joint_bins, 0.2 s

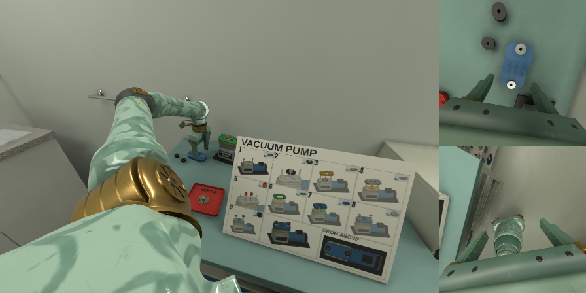R joints 119 39 -105 111 -107 100 -141, 448 -158 1022, 0 0 -100, 0 -100 0, 110. L joints 39 99 -59 68 131 -79 -62, 289 722 893, 0 1 -100, 79 61 0, 78. Torso joints 298. Base. Head 67 33. Camera 117 82 1354, 33 77 -55, 92 -39 0

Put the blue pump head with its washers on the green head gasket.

128 128 128 128 128 128 128 255 128 128 124 117 135 128 115 182 128 128 128 128 128 128
